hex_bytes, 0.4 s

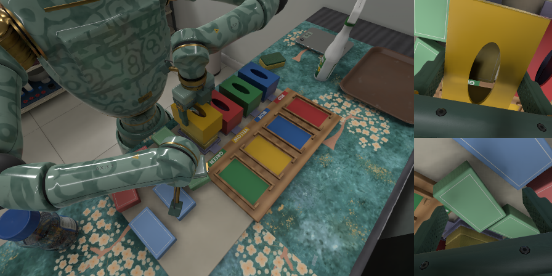R -73 523 228, -4 95 30, -99 0 -15, 95. L -43 469 402, 0 100 2, 70 -1 71, 82. Base. Camera 609, -2 83 55, 100 2 0

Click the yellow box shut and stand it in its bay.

80180B7F780080080023B7FB7ED9F78077F17FC584800800800
